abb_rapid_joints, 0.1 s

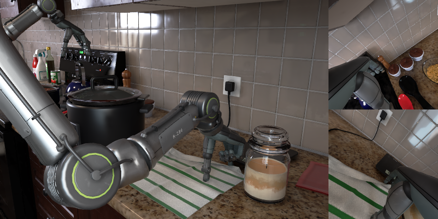R joints 17 23 91 21 -67 6, 676 -392 19, 4 1 -100, 100 0 4, 69, tips 18 -4 148, 18 114 149, 8 52 88, -11 48 79, -25 47 71. L joints 34 52 98 48 -91 16, 689 496 307, 0 0 -100, -100 0 0, 114, tips 18 13 147, 25 -124 148, 5 -124 149, -15 -125 145, -33 -123 122. Torso joints 928. Camera 37 -846 403, 66 71 -26, 73 -68 0
T_ROB_R: MoveAbsJ [16.7,23.5,90.7,20.9,-67.3,5.6], vmax, fine, tool0;
T_ROB_R: g_MoveTo 68.6;
T_ROB_R: Set_thumb [18.1,-3.7,147.9];
T_ROB_R: Set_index [17.9,113.7,149.4];
T_ROB_R: Set_middle [7.7,51.6,88.3];
T_ROB_R: Set_ring [-11.5,47.9,78.6];
T_ROB_R: Set_little [-25.4,46.5,71.0];
T_ROB_L: MoveAbsJ [33.7,51.7,98.3,48.0,-91.0,15.6], vmax, fine, tool0;
T_ROB_L: g_MoveTo 114.2;
T_ROB_L: Set_thumb [17.9,12.6,147.0];
T_ROB_L: Set_index [25.1,-124.1,148.4];
T_ROB_L: Set_middle [4.8,-124.5,149.1];
T_ROB_L: Set_ring [-14.9,-125.3,144.7];
T_ROB_L: Set_little [-33.4,-123.0,122.4];
Set_torso [927.8];

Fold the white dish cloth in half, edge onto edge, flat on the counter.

T_ROB_R: MoveAbsJ [16.6,23.4,90.8,20.8,-67.2,5.6], vmax, fine, tool0;
T_ROB_R: g_MoveTo 67.8;
T_ROB_R: Set_thumb [17.2,-2.5,148.8];
T_ROB_R: Set_index [18.0,113.4,149.5];
T_ROB_R: Set_middle [7.7,51.5,88.3];
T_ROB_R: Set_ring [-11.5,47.9,78.7];
T_ROB_R: Set_little [-25.2,46.6,71.1];
